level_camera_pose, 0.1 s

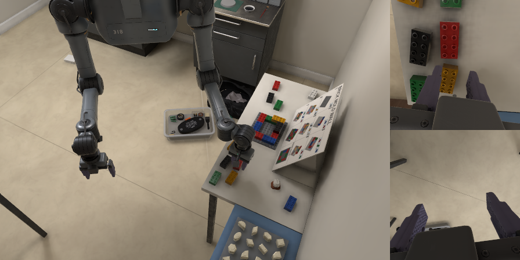R -404 1074 615, 0 100 0, -100 0 -9, 94. L 182 1119 687, 1 100 0, 84 0 -54, 40. Base. Camera 1193, -1 79 62, 100 1 0
R399769404500600500400500491094 L546780422501600500584500446040 B500500500

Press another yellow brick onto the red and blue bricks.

L539780415500600500584500445040
